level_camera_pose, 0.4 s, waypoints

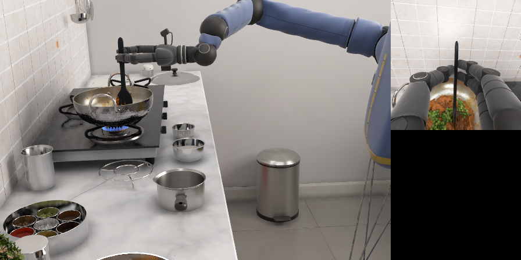R -244 317 1694, -100 1 5, 5 2 100, 1, tips 0 -13 176, 15 10 177, -15 11 178. Base. Camera 658, -1 32 95, 100 4 0
R439579673400501505505502600001t500500500i500500500m500500500 B500500500

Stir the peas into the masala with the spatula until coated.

R435571663400501502502507600000t500529484i500480490m500474487
